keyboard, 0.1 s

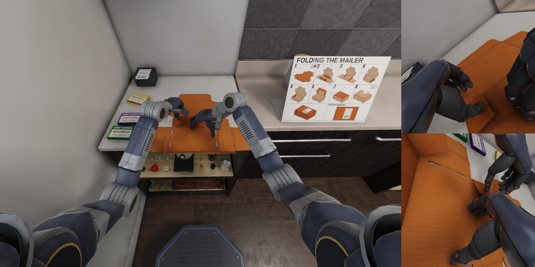R 11 538 455, -1 100 2, -90 -2 43, 93, tips 15 -7 124, 21 101 125, 4 101 125, -12 101 122, -28 101 104. L -101 510 545, 15 95 27, -16 29 -94, 33, tips 24 -21 125, 21 -69 125, 4 -70 125, -12 -70 122, -28 -72 109. Base. Camera 554, 0 77 63, 100 0 0

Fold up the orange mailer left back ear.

R> x15 L> d1 f6 x1 thumb -3 -1 0
